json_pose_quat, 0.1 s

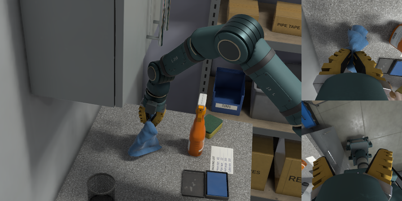R 459 75 248, 0 0 -100, 0 -100 0, 87. L 223 705 130, -1 14 -99, 5 -99 -14, 2. Camera -905 384 1058, 78 22 -59, 31 -95 5
{"right": {"position": [0.459, 0.075, 0.248], "rotation": [0.000, 1.000, 0.000, 0.000], "gripper": 0.087}, "left": {"position": [0.223, 0.705, 0.130], "rotation": [0.070, -0.997, -0.026, 0.003], "gripper": 0.002}}

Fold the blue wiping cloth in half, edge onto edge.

{"left": {"position": [0.223, 0.690, 0.130]}}
